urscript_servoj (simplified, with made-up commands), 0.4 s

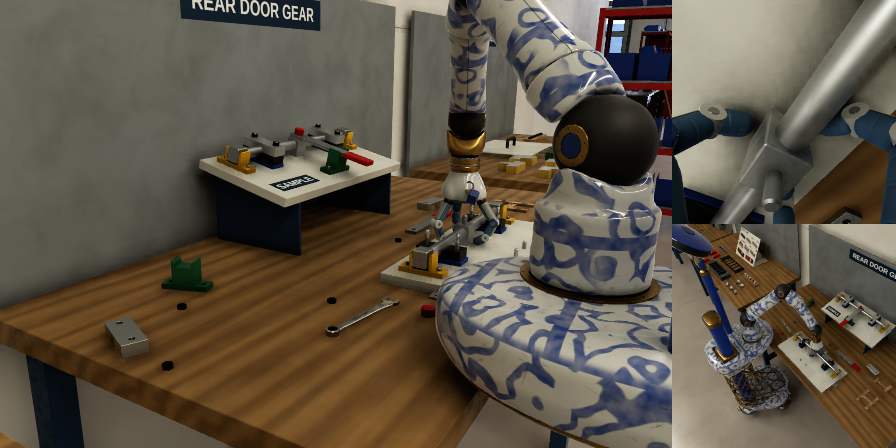R joints 33 45 -25 101 26 39 -73, 353 -377 24, -1 -1 -100, 100 1 -1, 52, tips 0 -34 135, 30 17 135, -30 17 135. Torso joints 579. Base. Camera -27 742 376, 50 -82 -26, -85 -52 0
servoj([0.5781, 0.7889, -0.4338, 1.7631, 0.4624, 0.6862, -1.2727])
rq_move(161)
set_thumb([0.000, -0.034, 0.135])
set_index([0.030, 0.017, 0.135])
set_middle([-0.030, 0.017, 0.135])
set_torso([0.579])
set_base([0.000, 0.000, 0.0000])

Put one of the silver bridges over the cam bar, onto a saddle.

servoj([0.5391, 0.6979, -0.4761, 1.7662, 0.4113, 0.7728, -1.2291])
set_thumb([0.000, -0.033, 0.135])
set_middle([-0.029, 0.017, 0.135])
